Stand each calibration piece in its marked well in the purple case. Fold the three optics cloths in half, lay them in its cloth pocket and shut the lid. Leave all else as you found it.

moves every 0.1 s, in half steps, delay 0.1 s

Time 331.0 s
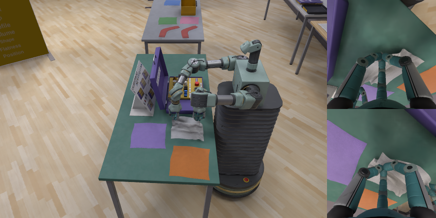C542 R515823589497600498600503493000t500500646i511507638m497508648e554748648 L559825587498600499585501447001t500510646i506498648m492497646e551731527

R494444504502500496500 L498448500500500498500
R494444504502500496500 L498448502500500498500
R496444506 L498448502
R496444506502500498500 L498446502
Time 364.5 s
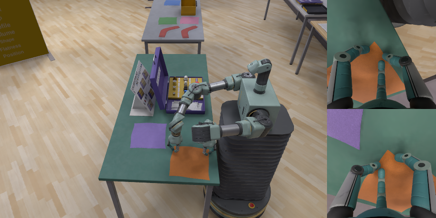C542 R514839526495600498599505485027t500491647i541519646m491505647e551760585 L569839517505600497599495484027t500509647i538483646m488493647e547738467

R507502491t500505500i498504501m505497500 L495502492t500495500m505503500
R507502491t500505500m505497500 L495502492t500495500m505503500
R507502491t500506500m506496499 L495502492t500494500m505503500
Rt500507499m506496499 Lm506503499
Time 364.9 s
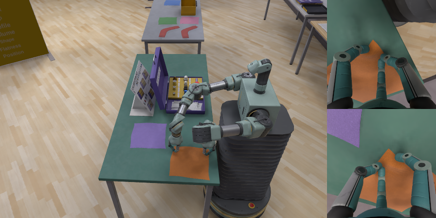C542 R514839525494600498599505484023t500494648i542519646m494504648e551760584 L568839516505600497599495484021t500505648i538483646m493495648e547738465

Rt500514492i482495497m516490489 L498502494m506504499
Rt500525483i468484489m529482475 Lm506504499
R506502498t500533475i461478481m537477462 Lt500489494i491503498m510506493
Ri473485485 Lt500478486i476513492m523514482
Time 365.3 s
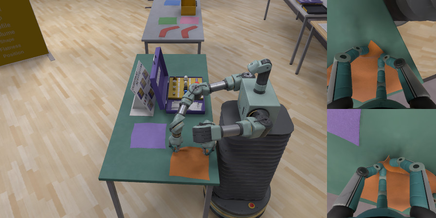C542 R514839524494600498599505484001t500498646i514508638m500508647e551761584 L568839516505600496599495484018t500505649i535480646m495496648e547738465

R504502500t500529478i486492493m534473464 L500502500t500468477i465520483m533520468
R504502502 Lt500468476i470517484m535523465
Li483510490
Ri486493493 Lt500472478i487507494m534527465
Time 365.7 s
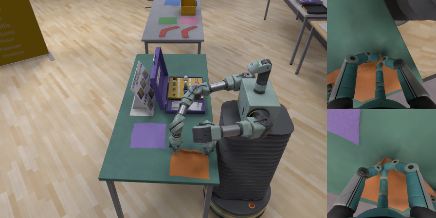C542 R514839524494600498599505484000t500499646i514507639m500508647e551761584 L568839515505600496599495484000t500500646i512494638m498491647e547738465

hold
hold
Li486507492m534528464
L502502502
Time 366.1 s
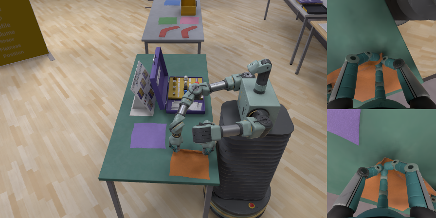C542 R514839524494600498599505484000t500499646i514507639m500508647e551761584 L567839515505600496599495485000t500500646i513495639m499491647e547738465

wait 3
R502494504 L500492506
R499482508500498498500 L497480510502498502500e503498490
R495464512502496498500t500528479i485492492 L491464515e507494483
R491450515502496496500m533472463 L491452517502496504500e509484483
R491444515502496496500 L490446521502496504500
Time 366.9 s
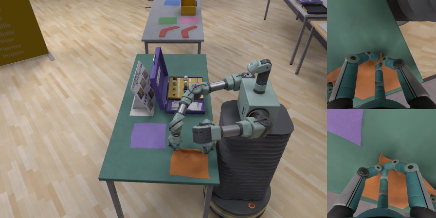C542 R513836525496600498599504486000t500500646i514507639m500509647e551757585 L566836517504600497599496485000t500500646i513495639m499491647e548736464

R489442517502496496500i485492491 L490444523502496504500
R489444519502496496500 L490444523502498504500
R490444521502496496500 L490446523502496504500
R494446523 L492446525502496504500
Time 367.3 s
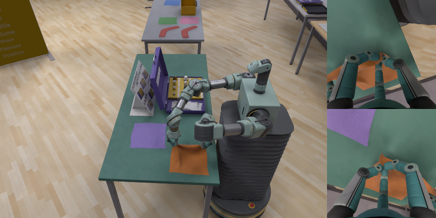C542 R511826528498600499599502488000t500500646i514507639m500509647e551751586 L564826521501600499599498488000t500500646i513495639m499491647e550729464

R494444523502498498500 L494446527
R496446524502498498500 L494446529502498502500
R498446526 L496448528
R498448530 L496448530
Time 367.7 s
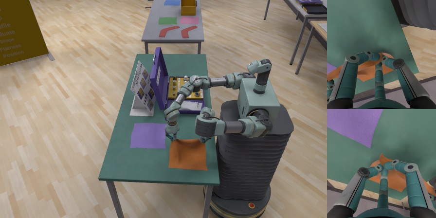C542 R509816532500600500599500490000t500500646i514507639m500509647e551744588 L562816526500600500599500489000t500500646i513495639m499491647e552722466

R500448530 L498448532
R502448530500498500500 L501448534
R502448532 L501450534500498500500
R502448532 L503450534
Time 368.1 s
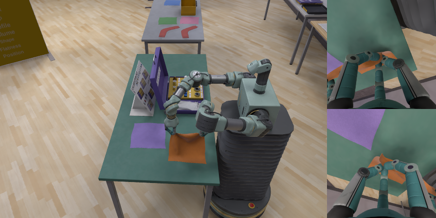C542 R509807537500600500600500491000t500500646i514507639m500509647e551737594 L561807531500600500599500490000t500500646i513495639m499491647e553716469

R500448532 L503450534
R502448530 L501448534
R502448530500498500500 L501448534500498500500
R500448532 L500448532
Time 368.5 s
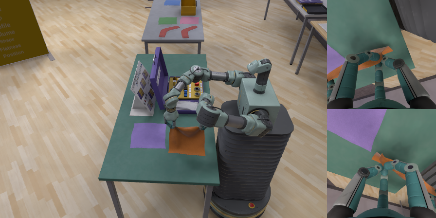C542 R509797543500600500600500491000t500500646i514507639m500509647e552731598 L561798537500600500600500491000t500500646i513495639m499491647e555711473

R500448532 L502450532
R502448532 L502450532
R502448530 L501450534
R502450532500498498500 L501448534500498500500
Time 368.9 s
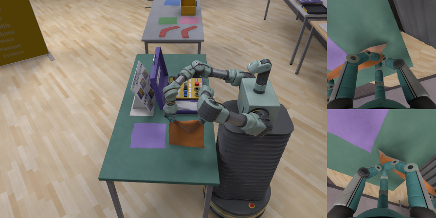C542 R508788548500600500600500492000t500500646i514507639m500509647e554725603 L561789543500600500600500491000t500500646i513495639m499491647e557706478

R500450532 L501450534
R503454534500498500500 L501454534e512474529
R503458536 L503458536
R505464540 L503462540
